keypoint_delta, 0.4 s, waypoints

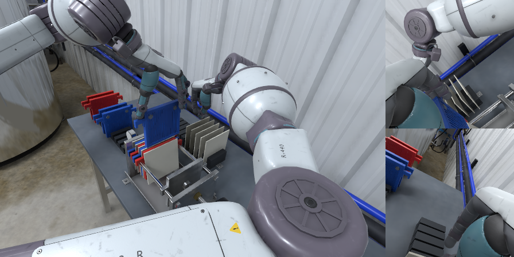R 59 423 684, -7 99 8, -50 -10 86, 3, tips 21 41 153, 24 75 155, 9 55 93. L -56 295 493, 1 100 1, -83 1 -56, 110, tips 22 8 154, 29 -115 157, 6 -128 155. Base. Camera 605, 5 59 80, 100 -9 0

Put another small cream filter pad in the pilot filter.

R502505508502499503507500495t500500500i500500500m499499500 L522498472514501508490500491t499491502m501510501 B500500500
